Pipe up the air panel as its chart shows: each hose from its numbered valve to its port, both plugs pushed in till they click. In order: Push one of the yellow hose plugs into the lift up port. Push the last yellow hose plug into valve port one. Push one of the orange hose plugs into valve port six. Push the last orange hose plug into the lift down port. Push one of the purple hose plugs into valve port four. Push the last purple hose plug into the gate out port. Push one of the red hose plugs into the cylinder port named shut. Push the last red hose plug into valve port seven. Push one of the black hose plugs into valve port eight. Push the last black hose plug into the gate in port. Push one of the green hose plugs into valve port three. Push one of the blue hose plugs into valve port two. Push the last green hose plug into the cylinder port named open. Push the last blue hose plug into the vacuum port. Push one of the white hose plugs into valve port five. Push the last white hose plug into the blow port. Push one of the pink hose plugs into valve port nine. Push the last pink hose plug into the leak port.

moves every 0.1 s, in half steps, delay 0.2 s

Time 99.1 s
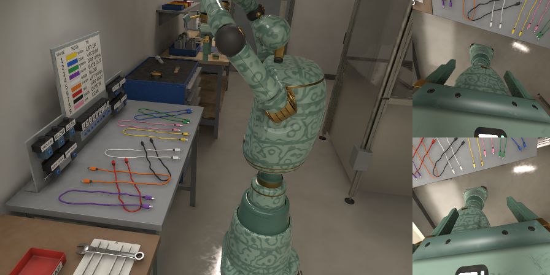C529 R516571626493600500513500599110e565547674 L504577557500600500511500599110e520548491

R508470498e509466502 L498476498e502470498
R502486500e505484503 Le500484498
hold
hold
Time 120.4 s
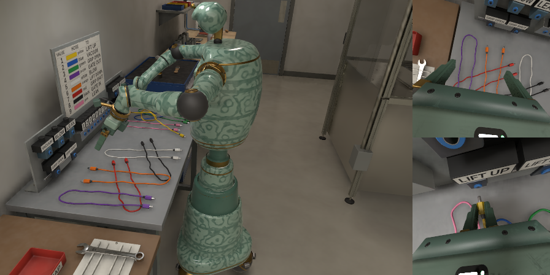C529 R384697681451587505511500599015e463609708 L409650507451587507513500599110e493590461

R488500502
R488500502
R488500502
R486498502
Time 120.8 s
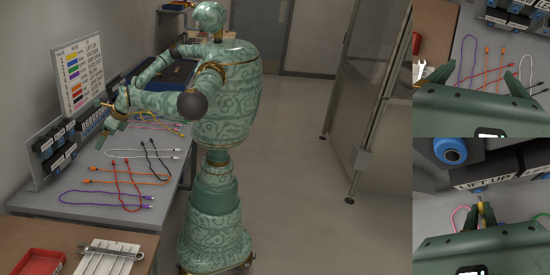C529 R382698682451587505511500599015e462609706 L409650507451587507513500599110e493590461

R486498502
R488498502
hold
hold
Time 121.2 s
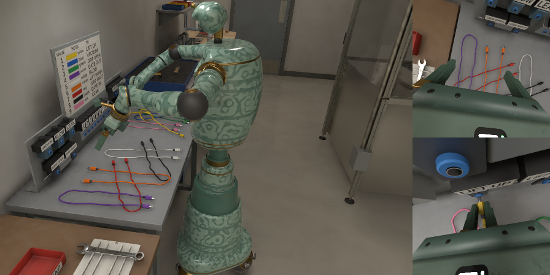C529 R379697682451587506511500599015e461609704 L409650507451587507513500599110e493590461

hold
hold
R486500502
R478500503
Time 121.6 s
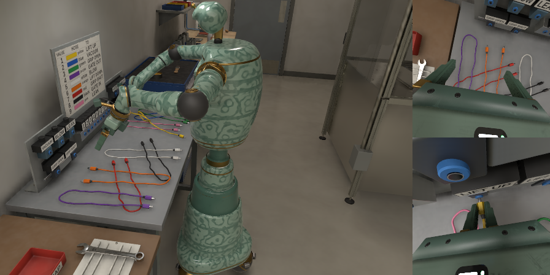C529 R379697682451587506511500599015e460609704 L409650507451587507513500599110e493590461

R474500503
R472500504
R474500503
R482500502
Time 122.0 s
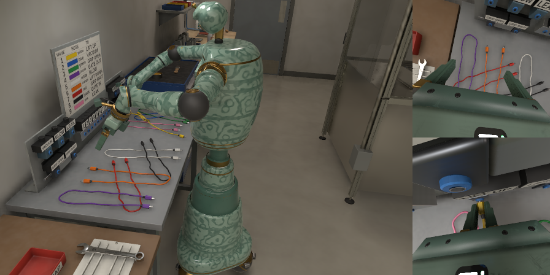C529 R377697682452588505511500599015e459610702 L409650507450587507513500599110e493590461

R490500501
R498500500
R504500499
R508500497500500502500
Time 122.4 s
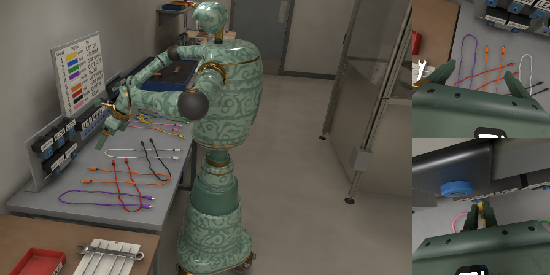C529 R377697682452587506512500599015e459610702 L409650507451587507513500599110e493590461

R508500497
hold
hold
hold
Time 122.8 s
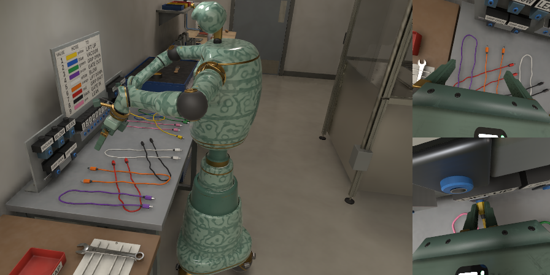C529 R377697682450587506512500599015e459610703 L408650507451587507513500599110e493590461

hold
R508500497500500498510
hold
hold
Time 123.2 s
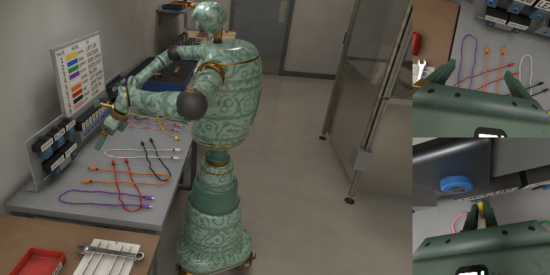C529 R377697682450587506512500599015e460610703 L408650507451587507513500599110e493590461

hold
hold
hold
hold
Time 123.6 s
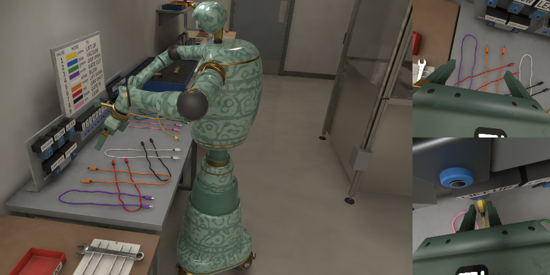C529 R378698682451587506512500599025e460610703 L409650507451587507513500599110e493590461

R504494499 L506500497
R520476499 L523508491
R538456497500498500500 L544520482500500500491e534452502
R558450493499486494500 L569528471e553434505
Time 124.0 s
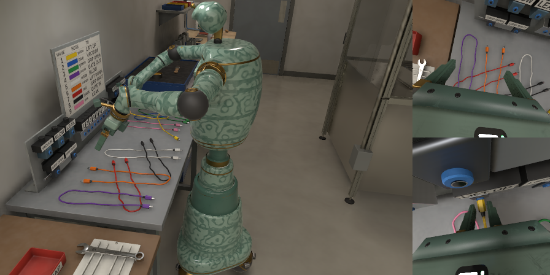C529 R378697682451587506512500599025e460610703 L409650507451587507513500599110e494590461

R573454487498470488500e534452546 L584534463500500500460
R587464473501450480500 L596540459500500500460
R599476457505432473500 L599544457500500500460
R604486444506422471500 L603544454500500500464
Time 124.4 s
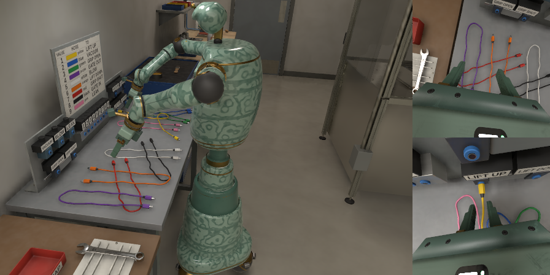C529 R391687680455589499496499600025e466601712 L424657500450587506513500599061e504577462

R599494439509418473500 L603546454
R593500438511416478500 L598544459
R587504436510416485500 L590540462
R583504437507416491500e491496491 L575532468
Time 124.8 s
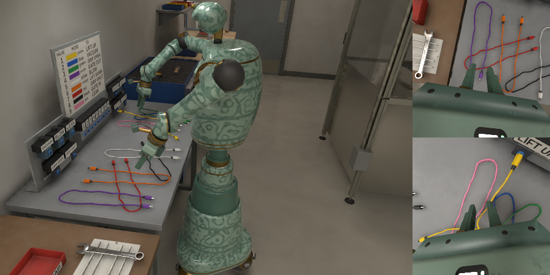C529 R412684668478596486442499582025e471595717 L446667490450586506513500599025e519568466

R581504437503414496500e491500491 L557526476
R580506435498414498500e493508495 L533514488
R582508433490414499500e496518497 L511506494502500498500
R582506431484414498500
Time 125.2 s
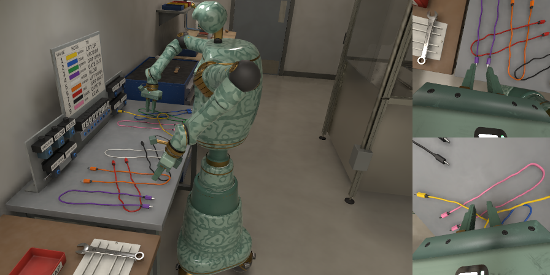C529 R428685656491598482408499540025e470595716 L459673484450586506513501599025e530569468

R586504428479416497500
R592508428477420493500
R594514429474424489500
R585520437478438487500
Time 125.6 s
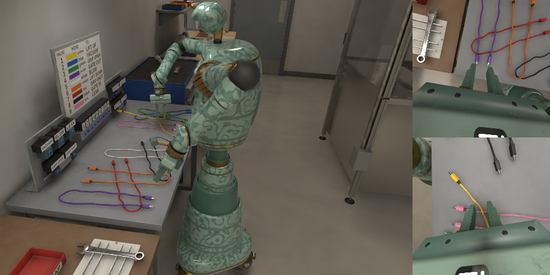C529 R448687640509595470405500470025e469599715 L461674484450587507513500599025e530568469

R570528447484454488500
R547540462491474493500
R527544478
R513528490
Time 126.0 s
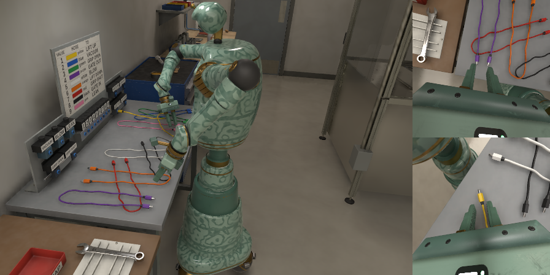C529 R465692627531589466426500433025e464608709 L461674484450587507513500599025e530568469

R504510498 L500498502
hold
hold
R503516496498500498500
R507534491498500496500
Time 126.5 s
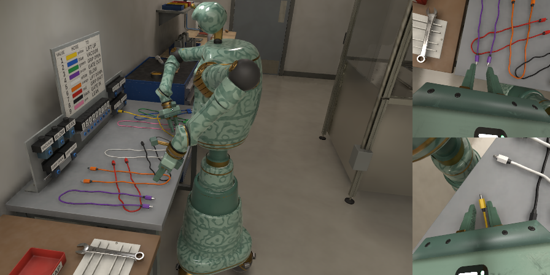C529 R467697625532588465426500432025e463614706 L461674484450587507513500599025e530568469

R509542491498502496500
R505538493498502498500e500524488
R503530496
R500522500
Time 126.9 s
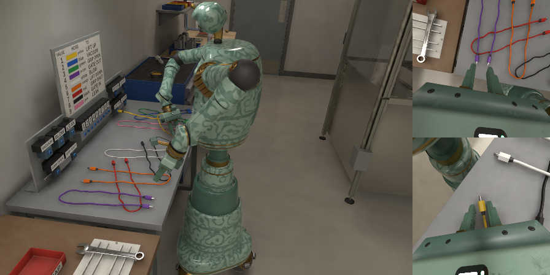C529 R468703623533587464426500432025e463619704 L461674484450587507513500599025e530568469

R500510500
R500502500
hold
hold
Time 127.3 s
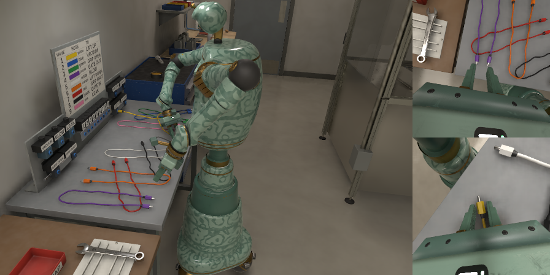C529 R469708623533587463426500433025e463621703 L461674484450587507513500599025e530568469

R500502500500500500475
hold
hold
hold
hold
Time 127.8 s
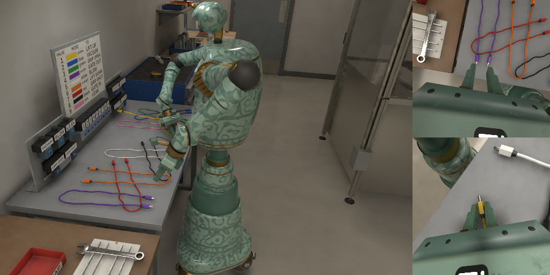C529 R468708623533587463426500433015e463621703 L461674484450587507513500599025e530568469

hold
R500476500
R498450502500502500500
R492436503502512504500
R487434508509524505500
R472432516517542510500
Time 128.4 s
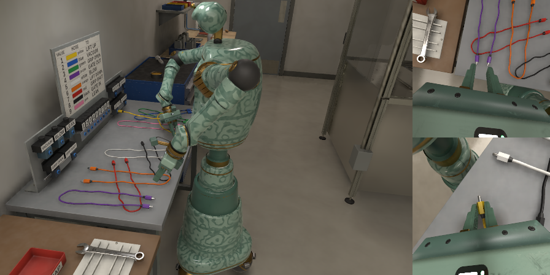C529 R468703623533587463425500433015e463618704 L461674484450587507513500599025e530568469

R457434524524558513500
R444444535528570511500
R437460544529576508500
R438468548529578504500
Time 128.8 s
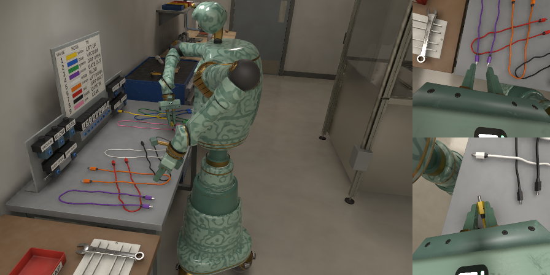C529 R461687627512594468407500464015e463605709 L461674484450587507513500599025e530568469

R442472550526580501500
R448472553524582497500
R453470555519582493500
R459468556513582494500
